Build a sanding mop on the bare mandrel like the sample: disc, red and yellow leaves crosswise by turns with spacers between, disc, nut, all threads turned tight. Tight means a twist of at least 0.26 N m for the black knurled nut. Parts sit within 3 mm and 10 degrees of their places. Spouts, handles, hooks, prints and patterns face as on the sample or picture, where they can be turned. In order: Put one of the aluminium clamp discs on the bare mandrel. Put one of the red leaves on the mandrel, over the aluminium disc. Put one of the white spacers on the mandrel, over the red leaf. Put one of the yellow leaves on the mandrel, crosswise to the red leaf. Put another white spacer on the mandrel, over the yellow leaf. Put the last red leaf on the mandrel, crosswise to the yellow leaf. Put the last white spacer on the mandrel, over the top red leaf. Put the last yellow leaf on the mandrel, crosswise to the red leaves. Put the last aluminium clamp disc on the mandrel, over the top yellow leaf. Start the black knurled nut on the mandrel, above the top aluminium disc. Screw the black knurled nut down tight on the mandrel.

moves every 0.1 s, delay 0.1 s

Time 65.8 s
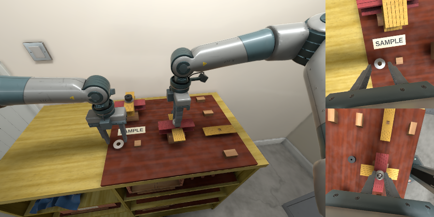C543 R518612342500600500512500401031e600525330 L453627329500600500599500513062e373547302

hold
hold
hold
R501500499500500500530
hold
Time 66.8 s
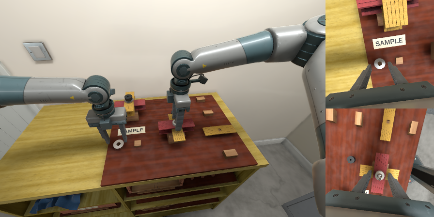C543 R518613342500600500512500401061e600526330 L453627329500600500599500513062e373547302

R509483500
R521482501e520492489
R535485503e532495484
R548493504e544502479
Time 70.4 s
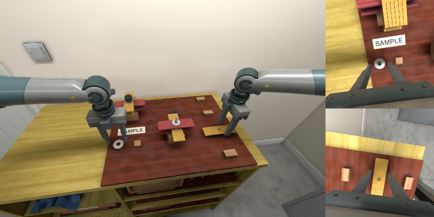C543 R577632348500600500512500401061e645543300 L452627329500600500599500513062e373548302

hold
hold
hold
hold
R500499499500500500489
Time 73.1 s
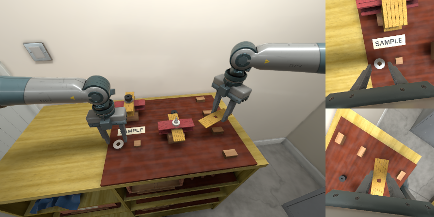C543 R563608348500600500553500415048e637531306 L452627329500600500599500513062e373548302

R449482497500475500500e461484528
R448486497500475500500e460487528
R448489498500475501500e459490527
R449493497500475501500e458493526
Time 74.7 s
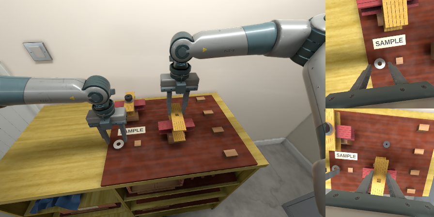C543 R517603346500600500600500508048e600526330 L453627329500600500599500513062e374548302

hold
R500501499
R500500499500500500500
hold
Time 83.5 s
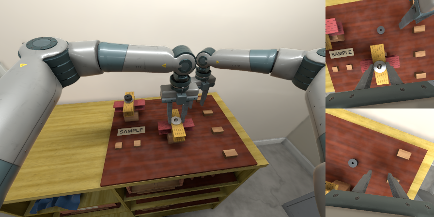C543 R549625384500600500595500530061e612544328 L517610342500600500599500513045e434537325

hold
hold
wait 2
L499495499
R498499499 L499491499
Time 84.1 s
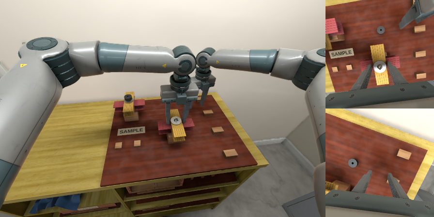C543 R549625384500600500595500530061e612544328 L517610342500600500599500513059e434537325

R496499498 L495482497
R492498498 L489474495500499500500
R484497496 L476467492500498500500
R475497495 L464465488500497500500
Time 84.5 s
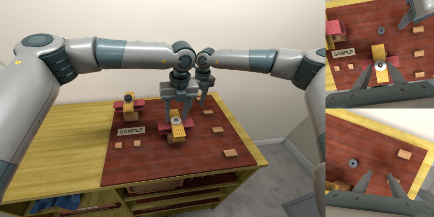C543 R548625384500600500595500530061e611544328 L516606342500600500599500513059e433534324

R463497494 L451469485500497500500e452480487
R454497493 L442475482500496500500
R448499492 L437481481500496500500
R448501492 L435487479499496500500
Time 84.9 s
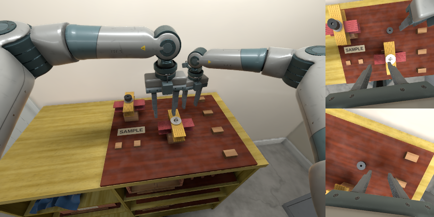C543 R540625383500600500595500530061e605543331 L504596339500600501599500516059e419527321

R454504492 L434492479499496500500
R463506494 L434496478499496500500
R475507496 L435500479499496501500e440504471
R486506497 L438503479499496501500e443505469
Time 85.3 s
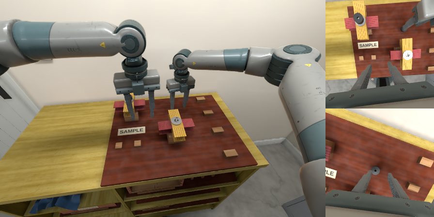C543 R523626380500600500595500530061e594544336 L481592332501600501598499521059e398527313

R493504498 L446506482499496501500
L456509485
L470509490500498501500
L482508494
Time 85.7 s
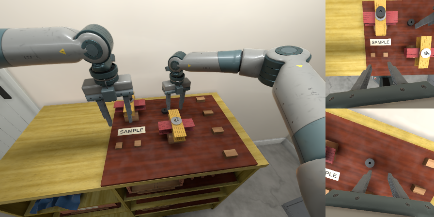C543 R519628380500600500595500530061e592545337 L463594326500600500597500525059e381529304

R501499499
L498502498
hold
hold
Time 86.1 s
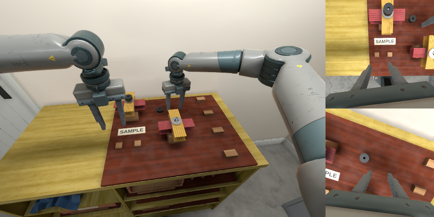C543 R519628380500600500595500530061e592546337 L458596325500600500597500526059e377530301

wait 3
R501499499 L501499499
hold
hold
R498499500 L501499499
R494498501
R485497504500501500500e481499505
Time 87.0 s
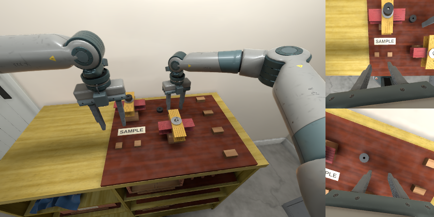C543 R519628380500600500595500530061e592546337 L458596325500600500597500526059e377530301

R476495507e472499507
R465495510501502500500e461500509
R459495513501502500500e455502509
R459499512501502500500e454504508
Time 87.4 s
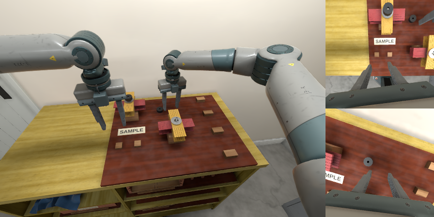C543 R513627382500600500596500529061e584545338 L458596325500600500597500526059e377530301

R464501511500502500500
R475503507
R485503504
hold
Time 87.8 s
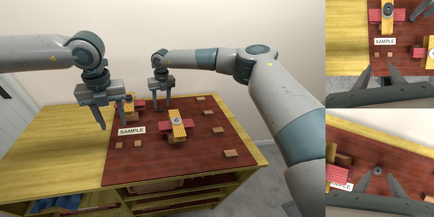C543 R502627386500600500596500527061e571546341 L458597325500600500597500526059e378530301

hold
hold
hold
R501505499501501500492
R501512499
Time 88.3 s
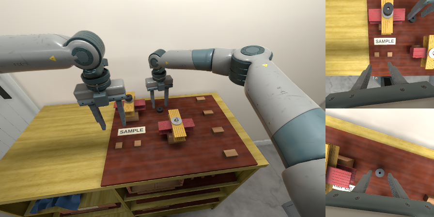C543 R499628387500600500596500527061e569546341 L458596325500600500597500526059e377530301

R501519498500500500500
R501522498
R501519499
R501514499
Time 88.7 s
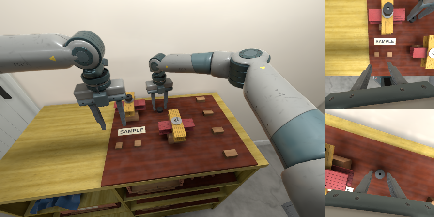C543 R499632387500600500597500526053e569549341 L458596325500600500597500526059e377530301

hold
hold
hold
hold
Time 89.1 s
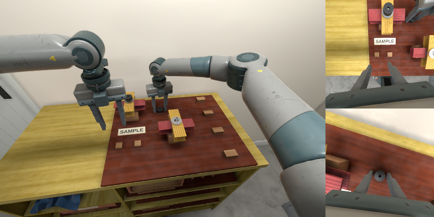C543 R499637387500600500596500527053e569552341 L458596325500600500597500526059e377530301

R501499499500500500480
hold
hold
R500499499
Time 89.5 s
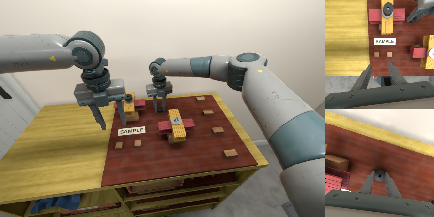C543 R499637387500600500596500527036e569552341 L458596325500600500597500526059e377530301

R500498499
R500495498500499500500
R501487496501496500500
R503477493501492500500
R505466487500488500500
R508456479499484500500
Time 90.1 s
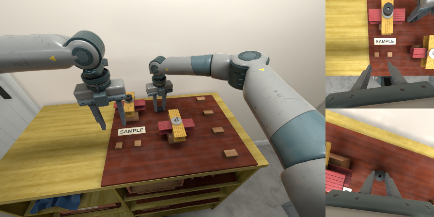C543 R499634386500600500595500530036e570550341 L458597325500600500597500526059e377530301

R511450472499481500500
R513448466500479500500
R515449460500478500500e527469491
R516450456499477500500e529470489
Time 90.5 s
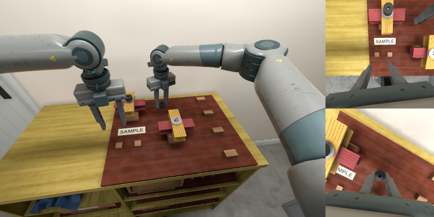C543 R501621380500600500589500546036e578541339 L458597325500600500597500526059e377530301

R517453453499477500500e529472488
R518457450499477500500
R519463448499478499500
R519471447499478499500
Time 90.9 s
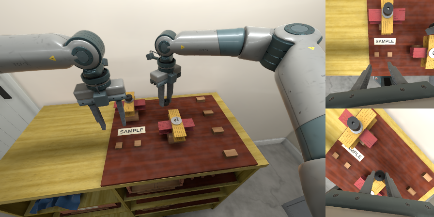C543 R507603364500600501572500569036e588531335 L458596325500600500597500526059e377530301

R518482451499480499500
R515494458499482500500
R511503469499487500500e513502496
R507507482499491500500e507502498
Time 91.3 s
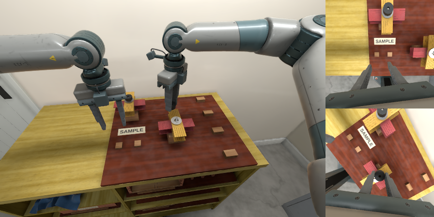C543 R512596348500600501554499584036e596527332 L458596325500600500597500526059e377530302

R503507491e502503500
R501504496
R500502498500499500500
hold
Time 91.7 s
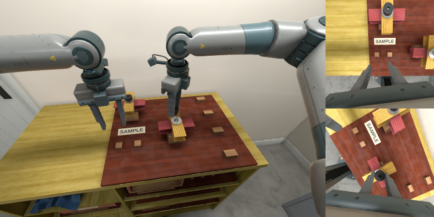C543 R514599344500600500547500588036e598528331 L458596325500600500597500526059e377530301

hold
hold
R505500496
R509502494
R511505493
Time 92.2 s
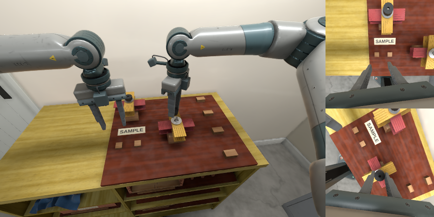C543 R514599344500600500547500588036e598528331 L458596325500600500597500526059e377530301

R510508494
R507509496
R504510497
R502510498
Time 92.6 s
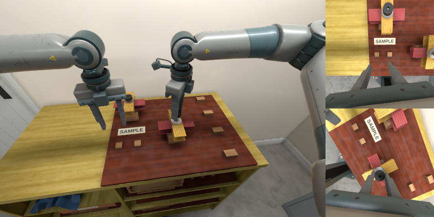C543 R517601342500600500547500588036e601529330 L458596325500600500597500526059e377530302

R501510499
R500509499
R500508499
hold
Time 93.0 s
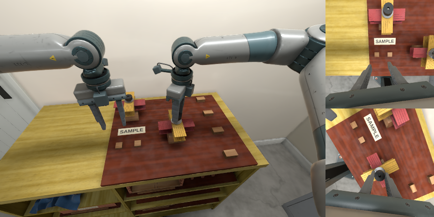C543 R518605342500600500547500588036e602532331 L458596325500600500597500526059e377530301

hold
hold
R501501499500517500500
R501501499500536500500e499494499
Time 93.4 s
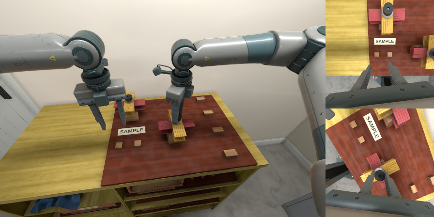C543 R518606342500600500547500588036e602532331 L458596325500600500597500526059e377530302

R501501499500555500500
R501501499500565500500
R501501499500571500500e499490498
R501501499500573500500
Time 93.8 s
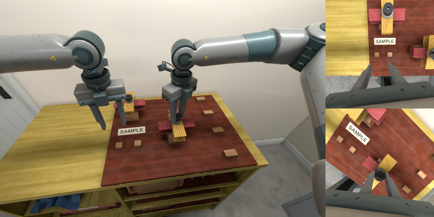C543 R518606342500600500578500563036e602530330 L458596325500600500597500526059e377530302

R501501499500574500500
R500501499500575500500e497489498
R500501499500575500500
R501501499500575500500
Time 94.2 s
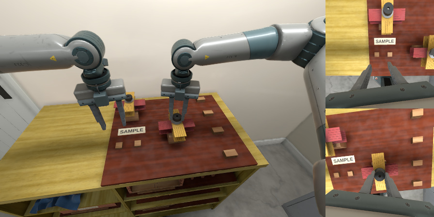C543 R518606342500600500597500476036e601526330 L458596325500600500597500526059e377530302

R501501499500574500500e496487497
R501501499500574500500
R500500499500574500500
R500500499500574500500e494486497
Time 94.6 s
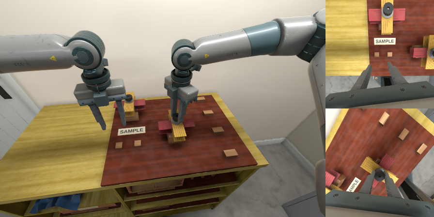C543 R518606342500600500556500417036e600522328 L458596325500600500597500526059e377530302

R500500499500574500500
R500500499500574500500
R501500499500574500500e493485496
R501500499500574500500
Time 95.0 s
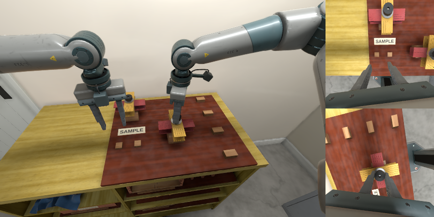C543 R518606342500600500466500406036e599517327 L458597325500600500597500526059e377530302

R501500499500574500500
R501500499500574499500e490482495
R501500499500574499500
R501500499500574500500
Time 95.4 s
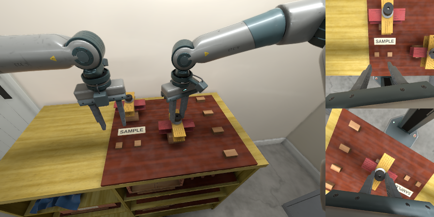C543 R518606342499600500412499453036e597511325 L458597325500600500597500526059e377530302

R501500499500574500500e488481494
R501500499500574500500
R501500499500574500500
R501500499500574500500e483478492
